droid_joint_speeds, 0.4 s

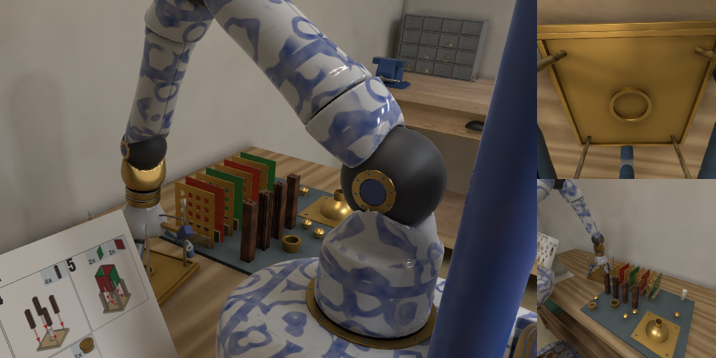R joints 3 47 -4 109 12 20 -85, 510 -50 18, 7 0 -100, 37 93 3, 142, tips 0 -100 135, 82 56 137, -66 39 145. Torso joints 578. Base. Camera -70 491 542, 47 -80 -39, -85 -53 6

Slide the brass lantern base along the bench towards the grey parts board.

[0.00, 0.00, 0.00, 0.00, 0.00, 0.00, 0.00, 0.00, 0.000, -0.022, -0.015, 0.036, 0.001, -0.023, -0.074, 0.046, -0.020, 0.000, 0.000, 0.000, 0.000]
